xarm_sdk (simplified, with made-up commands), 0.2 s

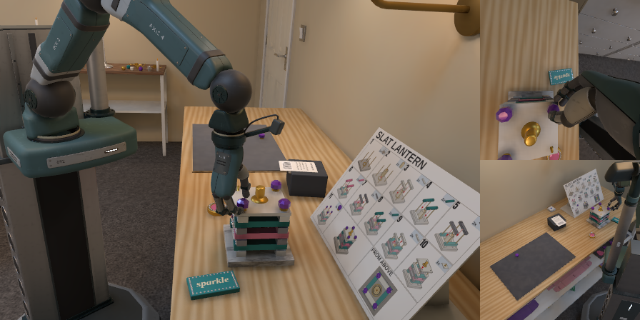R 586 189 160, -14 58 -80, 18 -78 -60, 21, tips 15 29 124, 21 65 125, 4 66 125. Base. Camera 1082 -292 545, -67 63 -39, 67 74 5
arm.set_servo_cartesian([585.9, 188.9, 160.1, -143.0, 0.4, 13.1])
arm.set_gripper_position(190)
arm.move_thumb(15.0, 29.0, 123.9)
arm.move_index(21.5, 65.0, 125.4)
arm.move_middle(3.9, 65.8, 125.3)
base.move(0.0, 0.0, 0.0)

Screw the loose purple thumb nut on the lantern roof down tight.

arm.set_servo_cartesian([590.1, 191.8, 159.9, -143.1, 0.0, 40.6])
arm.set_gripper_position(192)
arm.move_thumb(15.1, 29.1, 124.0)
arm.move_index(21.4, 65.2, 125.4)
arm.move_middle(3.9, 66.1, 125.0)
base.move(-0.2, 0.0, 0.0)
